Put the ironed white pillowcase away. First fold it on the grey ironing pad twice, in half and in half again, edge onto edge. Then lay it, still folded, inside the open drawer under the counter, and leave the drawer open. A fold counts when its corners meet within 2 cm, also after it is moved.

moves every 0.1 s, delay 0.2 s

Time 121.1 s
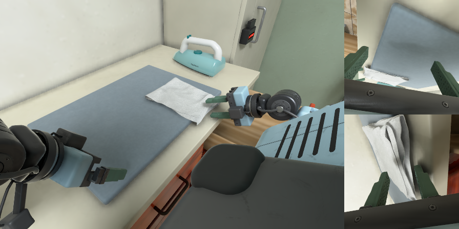C539 R530598372425543550535590474044e621589286 L462586307523582551409500542110e407562217 E448540

R489498502502500503500
R490497498503500505500
R492495496504500506500
R493494495505500506496
R495494494505500506500
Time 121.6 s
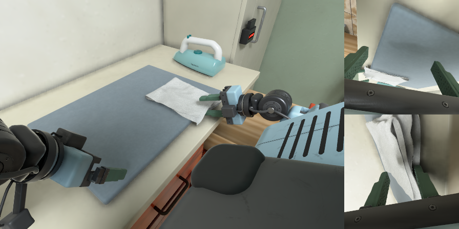C539 R525597373423538552530593477044e620590290 L462585307523582551409500542110e407562218 E448540

R496494493505500506500
R497495496503500504500
R499498499
hold
hold
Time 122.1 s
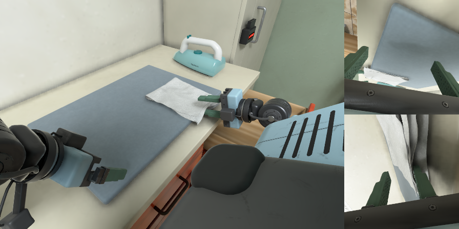C539 R523594370420527554522596484040e618595285 L462585307523582552409500542110e407562218 E448540

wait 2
R509500498500500500503
R519500497500500500505
R524500498499500499500e510488486
R524500502498500498504e509487491
R523502511496500495500
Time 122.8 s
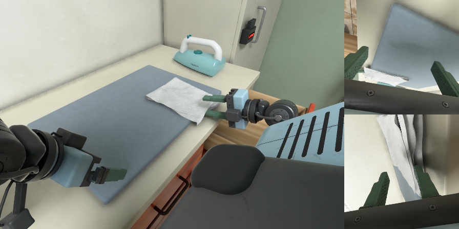C539 R528594370421527554522596484045e620594282 L462585307523582552409500542110e407562218 E448540

R522504518494500492500
R519504522494501490500
R515504522494501491505
R511505521494500492500
R508505520494500492500
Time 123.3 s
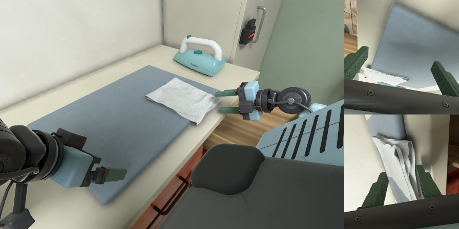C539 R539596377425542552534591475054e623586285 L462586307523582552409500542110e407562218 E448540

R504502513
hold
hold
R500500499
hold
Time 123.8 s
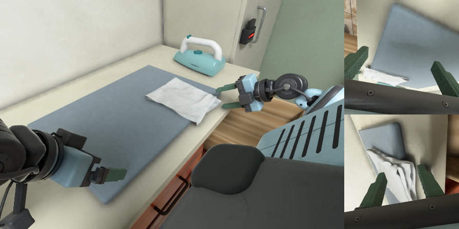C539 R542597384429551549541586470054e623580294 L462586307523582552409500542110e407562218 E448540

hold
R498501503496501494508
R496502506492501489515
R495503507490500487500
R496506507490501486509
R496505508491501486500
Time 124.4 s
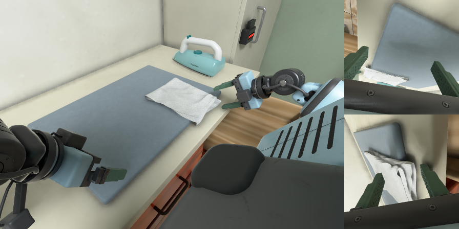C539 R541597385434559546547581465068e623575299 L462585307523582552409500542110e407562218 E448540

R498507507490501487509
R498506508491500487500
R499507508491500487505
R498505508493500488500
R498504507495500491500
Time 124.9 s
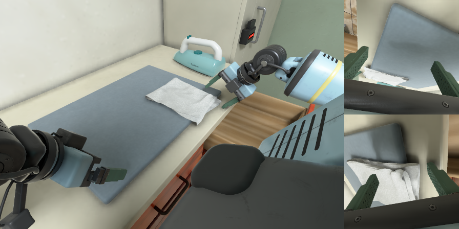C539 R538599388451581533565559452085e618564315 L462586307523582552409500542110e407562218 E448540

R496502506497500495500
R496501505
R495500504
R496500504
hold
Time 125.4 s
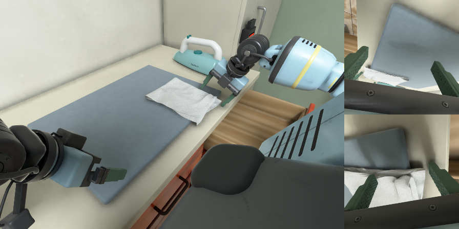C539 R537600391463589526572545447089e612559324 L462586307523582552409500542110e407562218 E448540

R499500500
hold
R500500500
R500500500501500501493
R502498499505500506500
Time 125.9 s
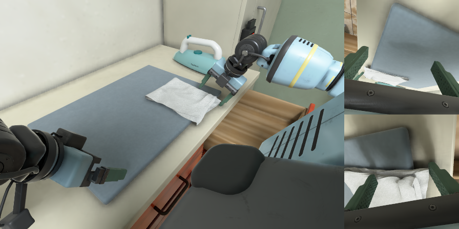C539 R535600392463589526572545447089e611558325 L462586307523582552409500542110e407562218 E448540

R504496497509500512490e517511477
R505494496510500515500
R505494496511499515493
R503495496511499515500
R503497496511500515494
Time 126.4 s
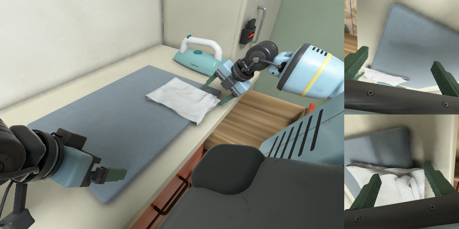C539 R537599391451580535564560452075e617563317 L462585307523582551409500542110e407562218 E448540

R503497497511500515500
R503497497511499515494
R503498497511499515500
R503498496511500515494
R503497496511500515500
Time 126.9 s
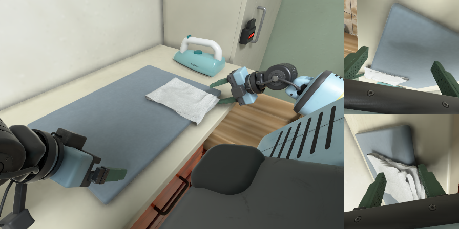C539 R538596389431554548544584468056e622575302 L462585307523582552409500542110e407562218 E448540

R503497496510499514500
R502498498506499509500
hold
hold
hold
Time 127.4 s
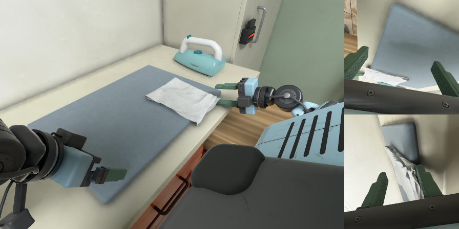C539 R540595387421527555521596484050e619591290 L462585307523582551409500542110e407562218 E448540

R501500500502500502500
R502501501503500504500
R503501501504500505500
R503501501504500505500
R503501501504500506500
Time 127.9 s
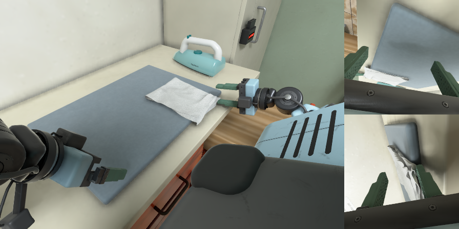C539 R541595388420523556518597486050e618594289 L462585307523582552409500542110e407562218 E448540

R502501501504500505500
R501500501502500503500
hold
hold
hold
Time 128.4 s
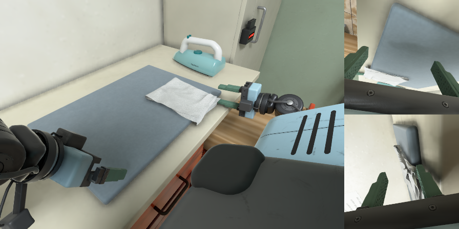C539 R542595388419512557510599493050e613602286 L462585307523582551409500542110e407562218 E448540

R506500494
R510499488500500499507
R505499486497500495500
R496499487493500491512
R490499488491501488500
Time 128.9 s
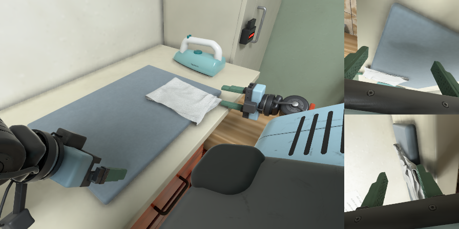C539 R544595385419514557511599492057e613602283 L462585307523582552409500542110e407562218 E448540

R487499489490501487506e526447515
R486498489490501486500
R485499489489501486506
R485499489489501487500
R486500489489501487506
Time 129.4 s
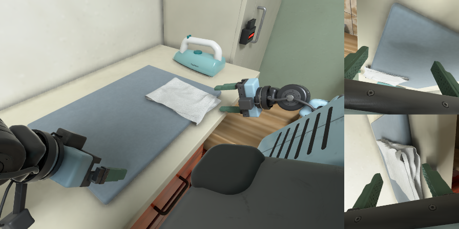C539 R538594378426542553534591475075e626579288 L462585307523582552409500542110e407562218 E448540

R486502491489501486500
R484504492490500486505
R482505493490500486500
R483505493490501486506
R483506493490501486500
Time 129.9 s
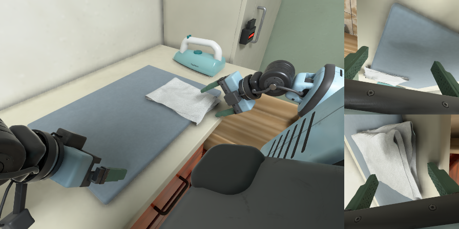C539 R530595373441568543555573459086e625565302 L462585307523582552409500542110e407562218 E448540

R483506493490500487504
R484505493490500488500
R486505495492500490500
R490504498496500494500
R494504501
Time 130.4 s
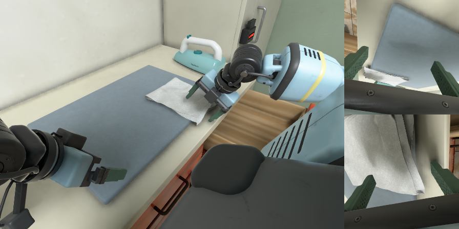C539 R521598369460587529569549447096e614557321 L462585307523582552409500542110e407562218 E448540

hold
hold
hold
R498501501498500498503
R496502502497500496506
R496503502496499495500
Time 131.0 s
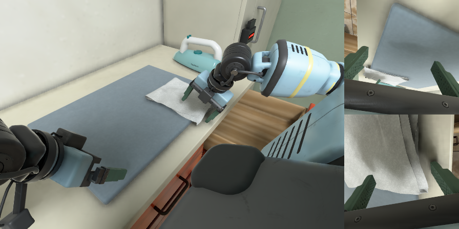C539 R519600369463589527571545446096e610556326 L462585307523582552409500542110e407562218 E448540

R496503502496499495503
R496503502497499494500
R496503502497500495500
R496502502497500496500
R496502502498500496500
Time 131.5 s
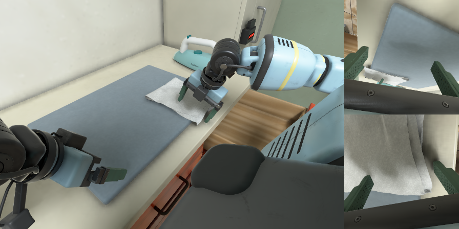C539 R517601371472594520576535445105e604553332 L462585307523582552409500542110e407562218 E448540

R496501502
R496501503
R496500503
R495500503
hold
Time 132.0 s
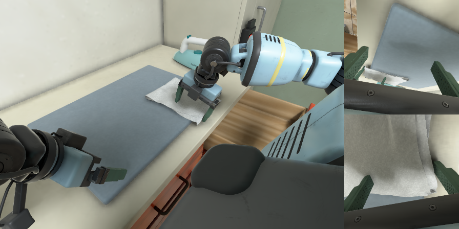C539 R515602372477596517577529443106e600551336 L462585307523582552409500542110e407562218 E448540

R499500501
hold
hold
R501497500504500506503
R502493499509500512500
R504491498511500515500
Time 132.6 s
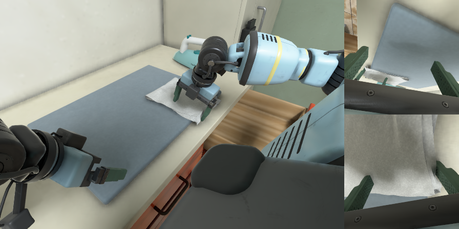C539 R514602372477596517577529443105e599551337 L462585307523582552409500542110e407562218 E448540

R504491498511499515500
R504492498511499515500
R504494497511500515500
R505495497511500514500
R504496497511500514500
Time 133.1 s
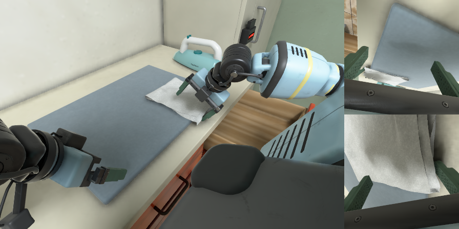C539 R515597372454582534566557452108e612557325 L462585307523582552409500542110e407562218 E448540

R505496497511500515500
R505497497510500515500
R504497498510500515500e513515469
R504496498511500514500
R504496497511500514500
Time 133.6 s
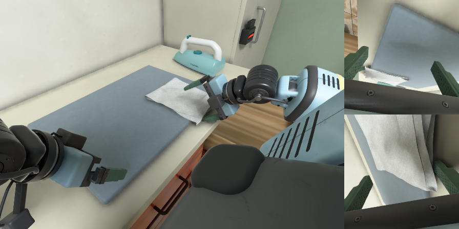C539 R518593370434558548547581466108e622566308 L462585307523582552409500542110e407562218 E448540

R504495497511500514500
R503497497507499509500
hold
R500500500500500501500
hold
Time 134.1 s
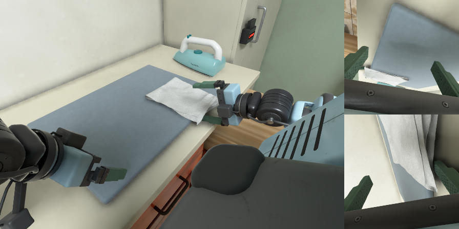C539 R521590367423532556526595481108e626574293 L462585307523582551409500542110e407562218 E448540

hold
R502498500503500504500
R503497499506500507500
R503496498506500508500
R501496499505500507500
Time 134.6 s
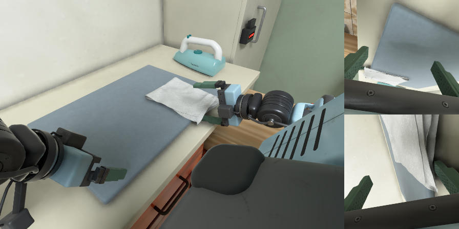C539 R521590367422529556523596483108e626575291 L462585307523582552409500542110e407562218 E448540

R499498501503500504500
R497500502
hold
R499500501
hold
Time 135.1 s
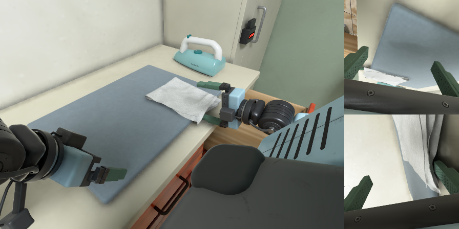C539 R521588367420517558514599490108e625580288 L462585307523582551409500542110e407562218 E448540

R500500500
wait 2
R501499498502500503500
R501498497504500505500
R502498497504500506500
R502498497504500506500
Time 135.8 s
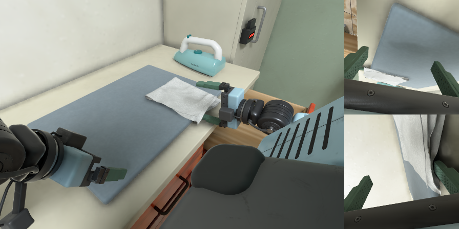C539 R521588367420515558512599491108e625581287 L462585307523582551409500542110e407562218 E448540

R502498497504500505500
R501497497504500505500
R501499498503500503500
R500500499501500501500
R500500500
